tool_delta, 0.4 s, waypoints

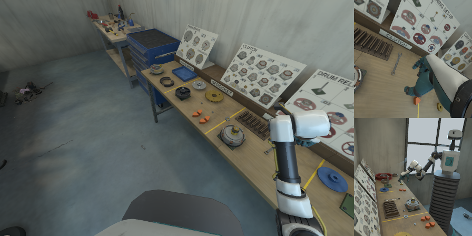R 473 484 283, 0 100 0, 93 0 37, 40, tips 15 9 124, 15 84 125, 6 43 74, -10 40 66, -21 39 59. Base. Camera 678, 0 75 66, 100 0 0

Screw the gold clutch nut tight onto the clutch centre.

done
